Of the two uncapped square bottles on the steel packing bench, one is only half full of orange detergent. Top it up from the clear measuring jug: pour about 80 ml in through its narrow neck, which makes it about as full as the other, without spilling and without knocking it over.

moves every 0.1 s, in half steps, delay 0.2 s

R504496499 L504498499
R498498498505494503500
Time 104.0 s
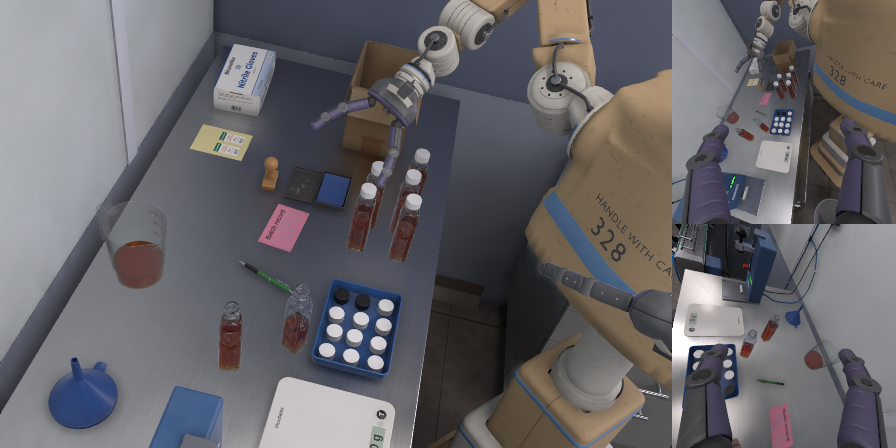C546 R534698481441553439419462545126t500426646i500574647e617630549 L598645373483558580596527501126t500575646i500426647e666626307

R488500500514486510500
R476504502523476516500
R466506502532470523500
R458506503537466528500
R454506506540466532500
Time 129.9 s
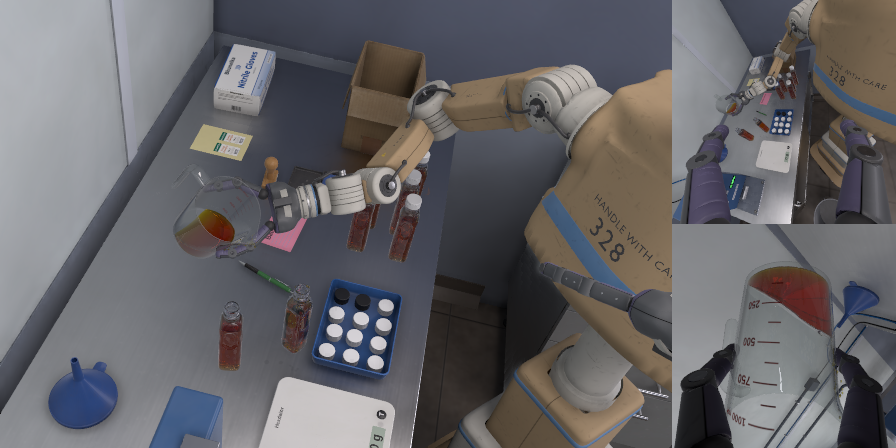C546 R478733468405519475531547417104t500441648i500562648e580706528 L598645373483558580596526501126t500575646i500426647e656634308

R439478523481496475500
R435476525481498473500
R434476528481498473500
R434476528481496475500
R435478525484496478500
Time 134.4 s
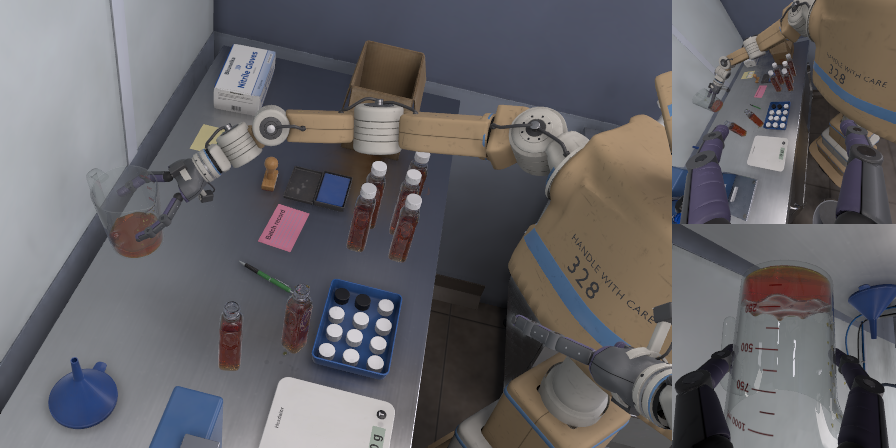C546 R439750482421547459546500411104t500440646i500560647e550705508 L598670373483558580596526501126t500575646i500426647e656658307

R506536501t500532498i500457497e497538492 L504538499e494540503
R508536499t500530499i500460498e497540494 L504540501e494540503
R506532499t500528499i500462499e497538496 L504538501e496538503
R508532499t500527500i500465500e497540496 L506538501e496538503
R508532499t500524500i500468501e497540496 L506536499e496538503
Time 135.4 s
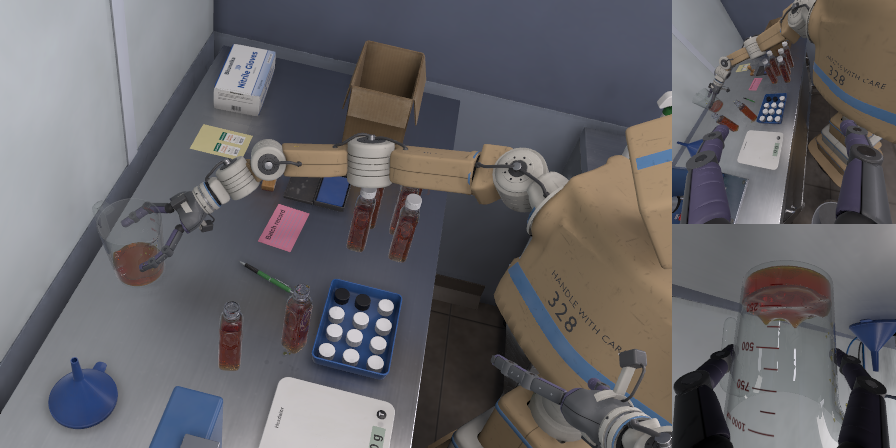C546 R439771482421547459546500411105t500440646i500561646e550726510 L598692373483557580596526501126t500575646i500426647e656680307

hold
R506498499
hold
Rt500525501i500468501
Rt500525500i500467500
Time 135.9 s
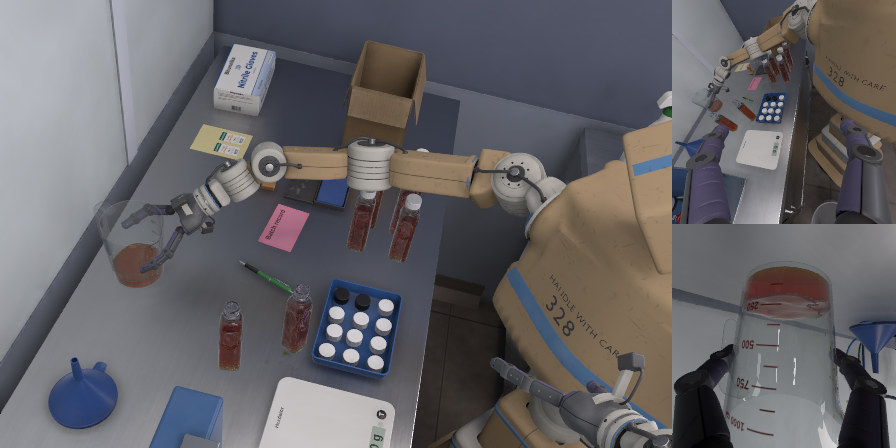C546 R440772482421546459546500411105t500440646i500561646e551729510 L598693373483558580596527501126t500575646i500426647e656682308

Ri500466500
R506498499t500515501i500479502
Rt500503501i500497501
Rt500498500i500502500
Rt500497500i500504500
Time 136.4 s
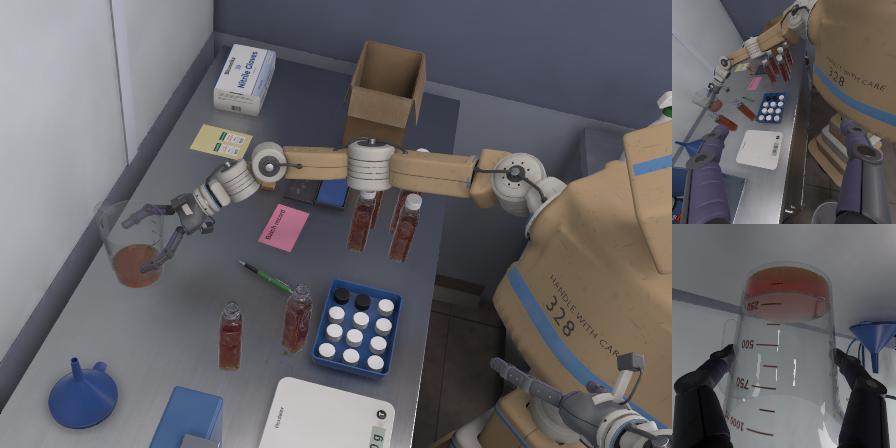C546 R440772482421546459546500411105t500440646i500561646e551729510 L598693373483558580596526501126t500575646i500426647e655682308

Rt500492500i500507500
Rt500489501i500512500
Rt500492501i500510500
Rt500495500i500504500
R506496499
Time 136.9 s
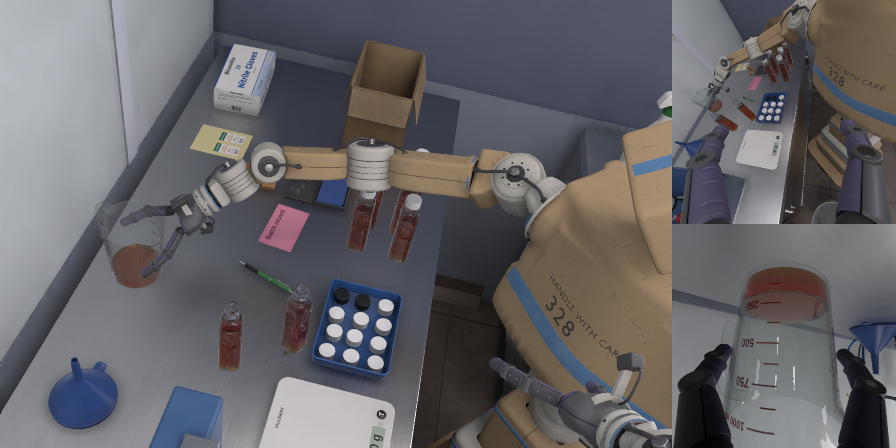C546 R440772482421547459546500411126t500428646i500573646e551729510 L598693373483558580596526501126t500575646i500426647e656682308

hold
R510494500
R519488507
R531480513
R544472519
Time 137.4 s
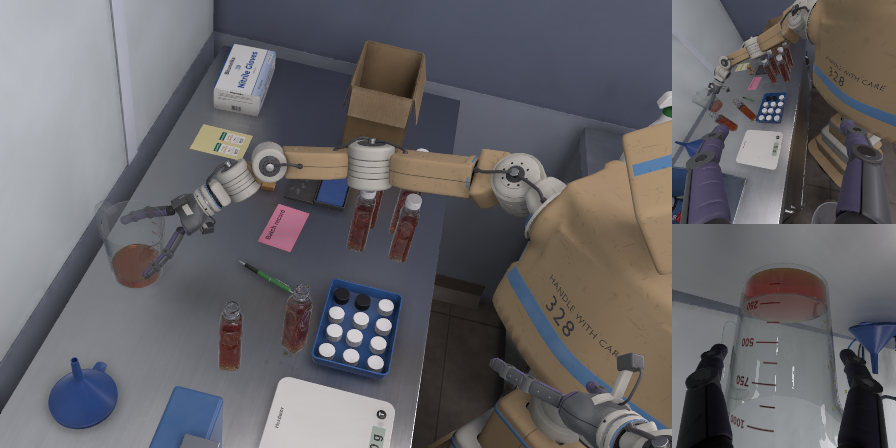C546 R440772482421547459546500411126t500425646i500575646e551729511 L598693373483558580596526501126t500575646i500426647e656682308

R553462525
R560452528
R562446528
R558438529
R553434527
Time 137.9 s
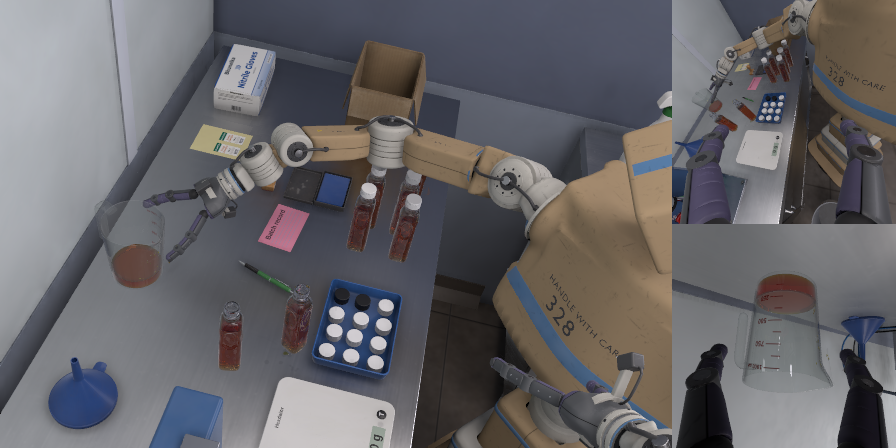C546 R452764488421547460545500411126t500425646i500575646e561728528 L598693373483558580596526501126t500575646i500426647e656682308

R550430522e531378539
R545430517e526372520
R539440514e524404508
R528452511e519442503
R520464511
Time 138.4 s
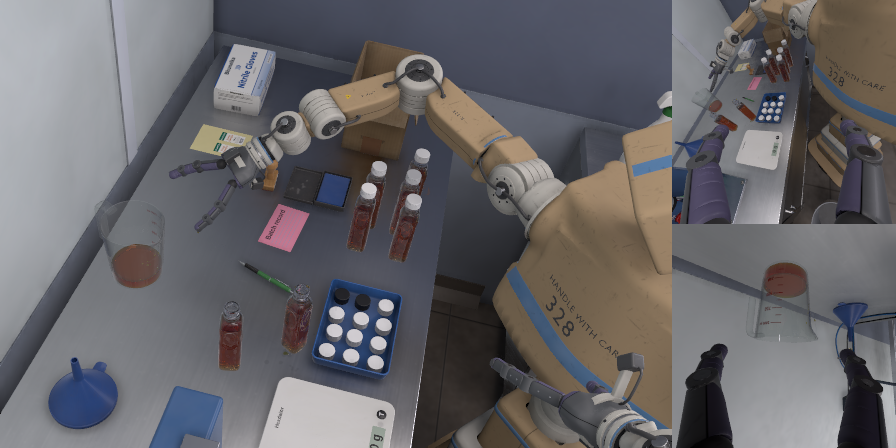C546 R464747494421547460546500411126t500425646i500575646e570700540 L598693373483558580596526501126t500575646i500426647e656682308

R514476508
R509486503
R506494499
hold
hold
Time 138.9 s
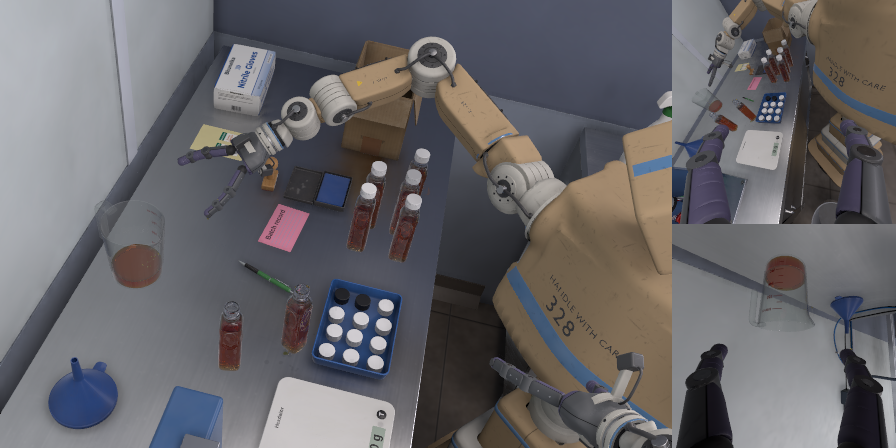C546 R467741496421547459546500411126t500425646i500575646e574690541 L598693373483558580596526501126t500575646i500426647e655682308

hold
hold
hold
hold
hold
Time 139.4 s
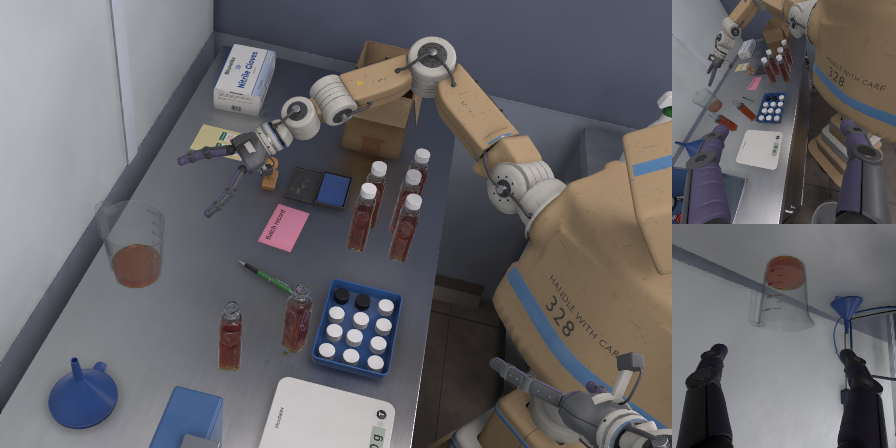C546 R467741496421547459546500411126t500425646i500575646e574690541 L598693373483558580596526501126t500575646i500426647e655682308

hold
hold
hold
hold
hold
